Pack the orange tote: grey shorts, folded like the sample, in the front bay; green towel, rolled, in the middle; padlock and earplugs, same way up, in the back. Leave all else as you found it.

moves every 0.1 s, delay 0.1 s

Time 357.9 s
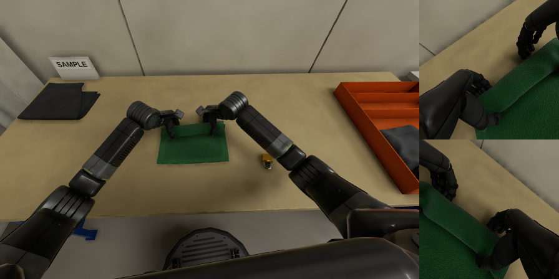C554 R500642370484598492469503595066t515506624i521587625m504587625r487588622l472590609e571610297 L464642364518598497496497400049t515485624i521421626m504422625r488427622l473425609e413609276 E492552

Rt500512500i500488500m500488500r500488500l500487500 Lt501483498i500510499m500505499r500501500l500501500
Rt500511500i500488500m500488500r500488500l500488500 Lt501484497i500510498m500506499r500502500l500503500
R500499500t500510500i500488500m500488500r500487500l500487500 Lt501488498i500508499m500506500r500504500l500504500
Rt500509500i500488500m500488500r500487500l500489500 Lt500491498i500506499m500506500r500505500l500505500
Rt500510500i500495500m500494500r500494500l500495500 Li500506500m500506500r500506500l500505500
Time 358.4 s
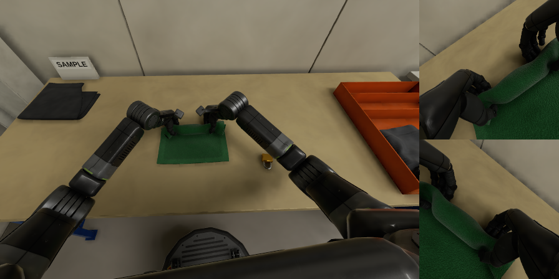C554 R500642370484598492469503595035t515521624i521571625m504571626r487572622l472571609e571610297 L464642364518598497496497400023t516468622i521432624m504429624r488429622l473427609e413609276 E492552

Rt500509500i500495500m500494500r500494499l501497500 Lt500494499r500505500l500505500
Rt500504500i500496500 Lt500495499i499506499m500505499r500505499l500505500
Ri500498499m500498499r500495500l500497500 Lt500495499i499506499m500504499r500504499l500504500
Rt500508498i500494499m500496499r500493500l500494500 Lt500494499i500507499m500505500r500504500l500503500
Rt501515496i500492498m500495498l500494500 Lm500504500l500502500
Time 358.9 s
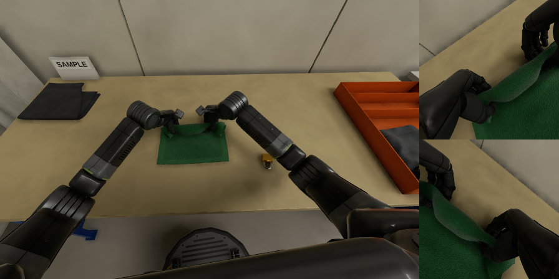C554 R500642370484598492469503595019t515529625i521563626m504563626r487562621l473564609e571609297 L464642364518598497496497400012t516463621i521436624m504435624r488436622l473435609e413609276 E492552

Rt501517495i500491498m500494498 Lt500493498i500507498m500504499r500503500l500502500
Rt500513496 L499499500t500492498i499508498m500505499r500504499l500503500
R500500500t500509497i499496498m500496499r500498500l500499500 Ll500503500
Rt500506498i499497499m500497499 L500499501
R500499501t499504499i500498500m500498500l500499500 L500500501t501491497i500509497m500505498r500502500l500502500
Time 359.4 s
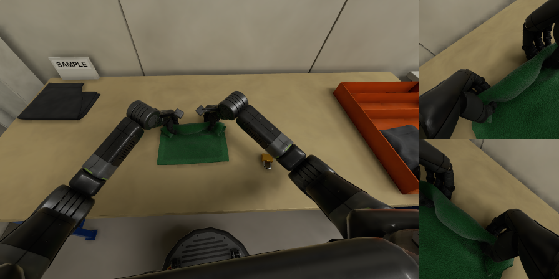C554 R500642370484598492469503595011t516534624i521559625m504560625r487557622l473558609e571609297 L464642365518598497496497400010t516462622i521437625m504438625r488440622l473439609e413609276 E492552

Rt499503499i500498500 L499500501r500502500
Rt499502500i500498500 L499499501i500509498r500502500
R500500500r501498499 L499499501m500504499
R500500501t499502500i500499500 L500499501
Rl500499500 L500500501t500492498r500502500l500501500
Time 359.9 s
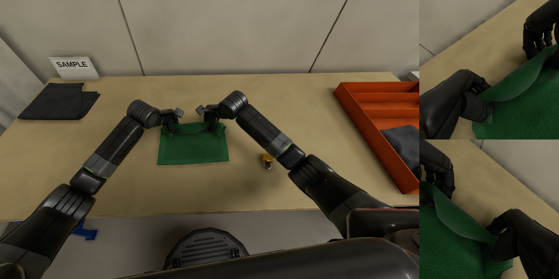C554 R500642371484598492469503595014t516532625i521560625m503560625r487556622l472557609e571609297 L464642365518598497496497400009t516462622i521438625m504439625r488442622l473441609e414609277 E492552

R501500501 L500500501t500493499i500507498
L500500501t500495499r500502500
R500499501 L500499501t500496499i500506498m500503499r500502499l500501500
L499499502t499498500i499505499r500502499
R500499501 Lt499499500i499504499m500502500
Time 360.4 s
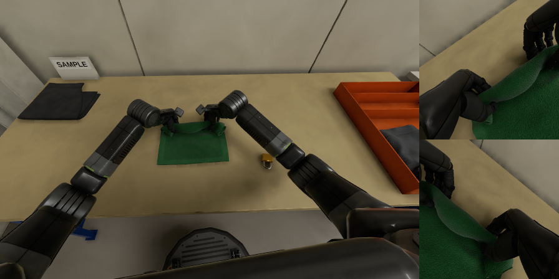C554 R500642372484598492469503595014t516531625i521561626m504560625r488555621l472556609e570609298 L464642366518598497496497400010t516463623i521438626m504439625r488443622l473442609e414608277 E492552

L500499501t499500500i500503499
R500500501 L500500501r500502500l500501500
Lt499499500
L500499501t499499500i500502500
R500499500 Lt499499500
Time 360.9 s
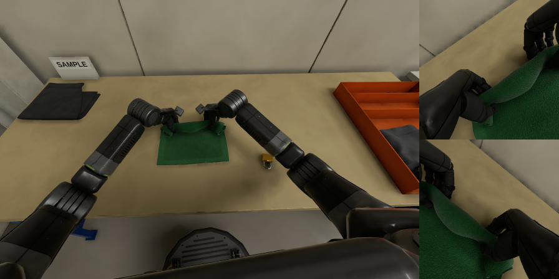C554 R500642372484598492469503595014t516531625i521561626m504560625r488555621l472556609e570609298 L464642367518598497496497400012t516467624i521439625m504441625r487445622l473443609e414608278 E492552

Lt499499500i500501500
Ll499501500
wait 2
L499499499r500501500
R501500499
R502499500 L498499500
R503499500 L497499499
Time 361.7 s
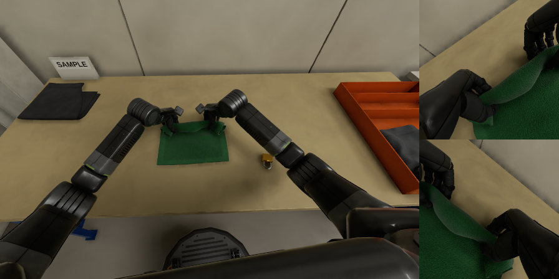C554 R500642372484598492469503595014t516531625i521561626m504560625r488555621l472556609e570609298 L464642367518598497496497400013t515468625i521439626m504441625r487446622l472444609e414608278 E492552

R503499500501501501500 L497499499
R503500499 L497499499
R503499499r500499500
R503499500 L498499499
hold
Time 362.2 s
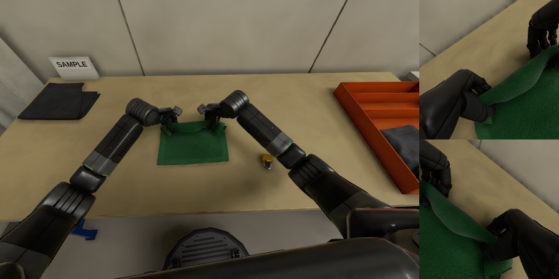C554 R501642373483598493470502595014t517531625i521561626m504560625r488555621l472556609e571609297 L463642367518598497496497400013t515468625i521439626m504441625r487446622l472444609e414608277 E492552

L499499499
hold
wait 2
R501499497t498500500i500501500m500501501r499502501l499503501 L500499498t499502500i500499500m500498500r500497500l500497501
R501499495t498489501i500512501m500513502r499511502l498513503 L501498496t499512501i500488501m500486501r500490501l497485503
R502499494t498477500i500521500m500525500r499529501l499523502 L501497494t499524501i500477501m500479501r500470501l498475502e495499498
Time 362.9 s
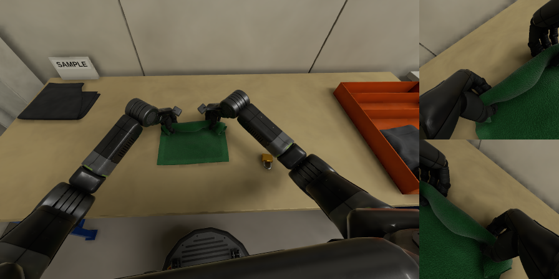C554 R501641372483598493470502595016t516531625i521562626m504561626r487556622l472557610e571609297 L462642367518598497496497400015t515468625i521438626m504440625r487444622l472442610e414608277 E492552

R501497493t499475499i500522499m501521499r500532499l501525500 L501496493t500525499i500475499m500477500r500468500l500474499
R500493494i500518499m501514499l501519498 L501493494t500518499l503482497
R500490496m500509499r501511498l502511498 L502491496m500489499l502490497
R501490499l501508498 L501489498r500497499l501492498
R500489499 L500489499
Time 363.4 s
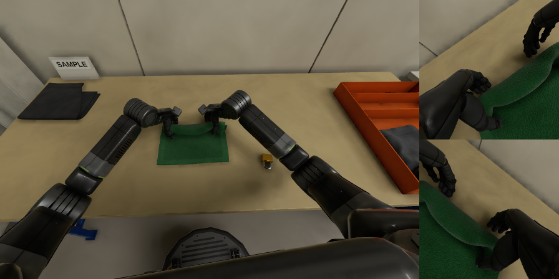C554 R502639370483598493470502595068t515505624i521589626m504587626r487589622l472587610e573610296 L463639365518598497496497400068t515495625i522411625m504413625r487411622l473414610e412608277 E492552

R500489499 L500489499
R500489499 L500489499
R501489499 L500489499
R501489499 L499489499
R501489499 L499489499
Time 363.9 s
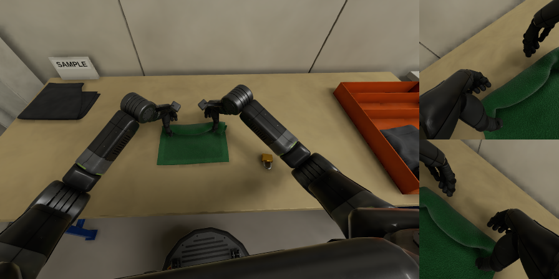C554 R502634370483598493470502595070t515504624i521589626m504589625r488590621l473590609e573608298 L463634365518598497496497400070t515496624i522411625m504411625r487410622l473409608e411606278 E492552

R501489500 L498490499
R502489500 L498489499
R503490500 L497490499
R506493499 L495492498
R508495499 L492496498
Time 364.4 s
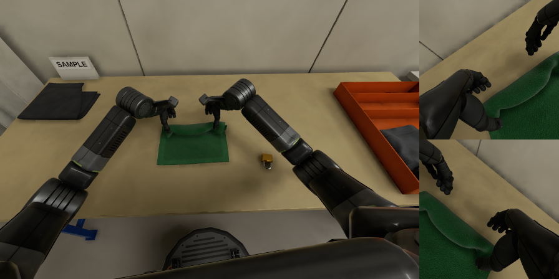C554 R503630370483598493470502595070t515504624i521589626m504589625r488590621l473590609e573607299 L462629365518598497496497400070t515496624i522411625m504411625r487410622l473409608e410605279 E492552

R509497499 L491497497500501500500
R509498499500499499500 L491498497
R510499499 L490498497
R510499500 L490499497
R509498499 L492498497
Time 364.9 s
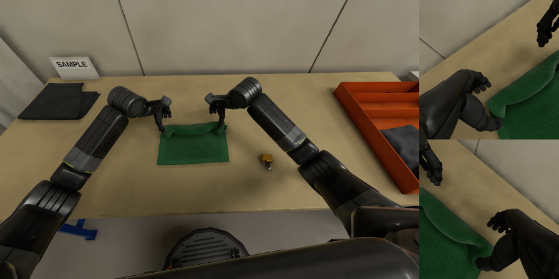C554 R508629370484598493469502595070t515504624i521589626m504589625r488590621l473590609e577606298 L457629364518598497495497400070t515496624i522411625m504411625r487410622l473409608e407604277 E492552

R508498499 L493498498
R507498499 L494498498
R505499500 L495499498
R503499500
L499499499
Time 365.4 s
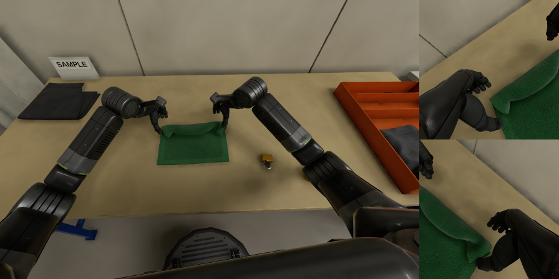C554 R511629370484598493469502595070t515504624i521589626m504589625r488590621l473590609e579606297 L453628363518598497495497400070t515496624i522411625m504411625r487410622l473409608e405604276 E492552

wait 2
R499499498t500496500i500505500m500505500r500504500l500506498 L502500500t500501500i499499500m500499500r500499500l500499500
R498500497 L504501500
R496501496t500496500r500504500 L507502500
R496502495 L509503501
R496504495 L510504501
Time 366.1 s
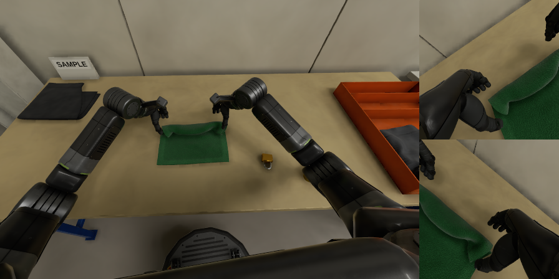C554 R511629370484598493469502595078t515501624i521594626m504594625r488594621l473594607e579606297 L455629363518598497495497400072t514497624i521410625m504410625r487410622l473408608e406604276 E492552

R496506495 L509505501
R497508496 L506508500
R498509497 L504511500
R499511498 L502511499
R499511498 L502511499
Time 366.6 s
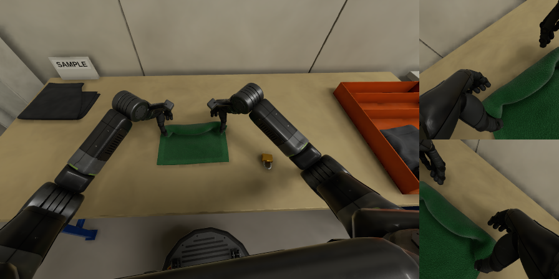C554 R509633368484598493469502595079t515500624i521594626m504594625r488594621l473595607e578608296 L458633364518598496495497400072t514497624i521410625m504410625r487410622l473409608e408606276 E492552

R500512498 L501511499
R500511498 L500511499
R500511499 L500510499
R500509500 L500509499
R500507499 L501507499
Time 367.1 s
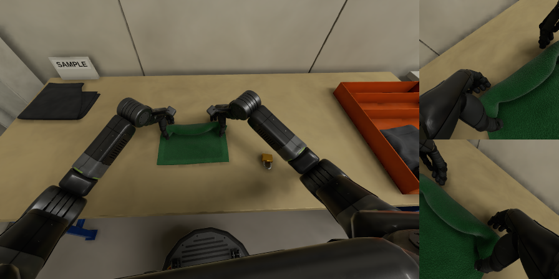C554 R509639368484598493469502595079t515500624i521594626m504594625r488594621l473595607e578610294 L459639364518598496495497400072t514497624i521410625m504410625r487410622l473409608e409608275 E492552

R500505499 L500505499
L500502499
hold
L500499500
hold
hold
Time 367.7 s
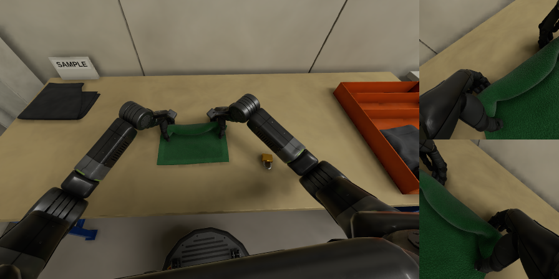C554 R509642368484598493469502595079t515500624i521594626m504594625r488594621l473595607e578611293 L459642364518598496495497400072t514497624i521410625m504410625r487410622l473409608e410609274 E492552

Rt500506500i500496500m500495500r500495500l500495502 Lt501495500i500506500m500505500r500505500l500505501
Ll500505501
R500499500t500506500m500495500r500495500l500495502 Li500507500m500505500r500505500l500504500
Rt500506500i500496500m500495500r500495500l500495501 Lt500496500i500506500m500505500r500505500l499500499
Rt500505500i500496500m500495500r500495500 Lt500496500i500506500m500505500r500505500l499498499
Rt500505500m500495500r500495500l500497500 Lt500496500i500505500m500505500r500505500l499497498
